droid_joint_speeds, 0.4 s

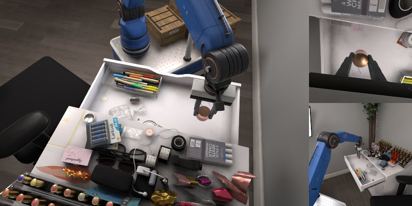R joints -83 34 76 0 70 38, 373 758 73, 0 0 -100, 71 -70 0, 46. Camera 696 959 709, -25 -45 -86, -86 51 -1

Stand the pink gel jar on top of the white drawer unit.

[0.12, -0.12, -0.21, 0.00, 0.33, -0.12, 0.72]
